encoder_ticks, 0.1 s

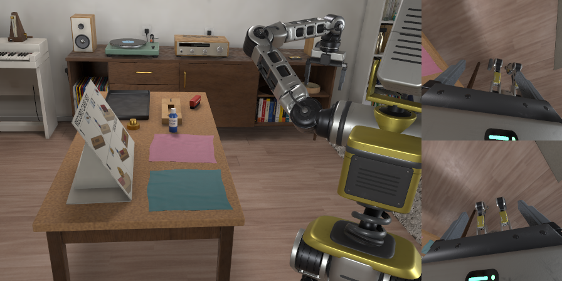R joints 121 27 -93 97 -61 97 -109, 396 -79 265, 0 0 -100, 0 -100 0, 110. L joints 146 50 -122 101 -55 98 -136, 389 254 296, 0 0 -100, 0 -100 0, 110. Torso joints 335. Base. Camera -1046 -5 691, 82 40 -42, 46 -89 5
3422,2357,986,3151,1349,3155,806,110,3712,2616,660,3198,1425,3161,496,110,335,0,0,2048

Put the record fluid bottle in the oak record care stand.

3423,2357,986,3151,1349,3155,806,110,3711,2617,660,3200,1425,3161,497,110,335,52,3,2117
